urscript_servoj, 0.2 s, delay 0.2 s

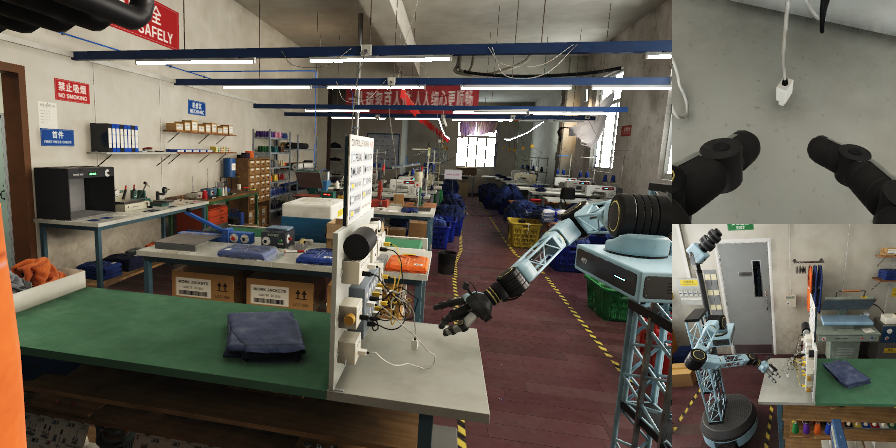R joints 101 96 51 136 -1 -37 -14, 547 -212 95, 79 6 -60, 8 -100 0, 35, tips 0 -30 176, 30 124 157, 0 28 178, -30 125 157. Torso joints 712. Base. Camera 876 1412 702, 4 -99 -15, -100 -5 3
servoj([1.7635, 1.6679, 0.8817, 2.3676, -0.0116, -0.6404, -0.2373])
rq_move(196)
set_thumb([0.000, -0.030, 0.176])
set_index([0.030, 0.124, 0.157])
set_middle([0.000, 0.028, 0.178])
set_ring([-0.030, 0.125, 0.157])
set_torso([0.712])
set_base([0.000, 0.000, 0.0000])

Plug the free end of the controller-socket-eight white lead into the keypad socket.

servoj([1.7802, 1.6229, 0.8568, 2.2487, -0.1383, -0.3276, -0.2356])
set_base([0.000, 0.000, -0.0002])
